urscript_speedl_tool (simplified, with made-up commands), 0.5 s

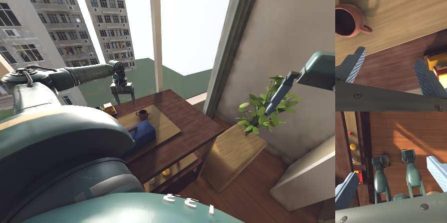R 291 161 170, 0 100 0, 73 0 -68, 110. L -249 386 561, 1 100 0, -100 1 -4, 80. Base. Head 43 39. Camera 494, 0 63 78, 100 0 0

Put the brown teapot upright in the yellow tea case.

right: speedl(in_tool([0.000, 0.000, 0.000, 0.00, 0.00, 0.00]), a=5)
right: rq_move(0)
left: speedl(in_tool([0.049, -0.148, 0.025, -0.01, 0.00, -1.06]), a=5)
left: rq_move(69)
set_base([0.000, 0.000, 0.000])
set_head([0.00, 0.00])
